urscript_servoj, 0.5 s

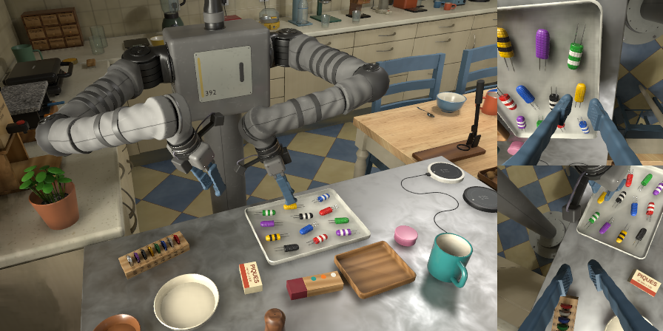R joints 78 43 -66 102 -115 120 -103, 474 -138 175, -22 33 -92, 84 55 0, 27. L joints 88 19 -99 110 -143 126 -56, 435 84 53, 7 33 -94, -97 22 0, 26. Camera 1199 -258 710, -80 24 -55, 31 95 -4
servoj([1.3615, 0.7439, -1.1512, 1.7737, -2.0053, 2.0900, -1.7971]) # right
rq_move(200) # right
servoj([1.5397, 0.3315, -1.7308, 1.9249, -2.4969, 2.1986, -0.9718]) # left
rq_move(202) # left

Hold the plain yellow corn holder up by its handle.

servoj([1.3533, 0.7478, -1.1417, 1.7776, -2.0033, 2.0828, -1.7797]) # right
servoj([1.5178, 0.3308, -1.7408, 1.9130, -2.5122, 2.1864, -0.9508]) # left
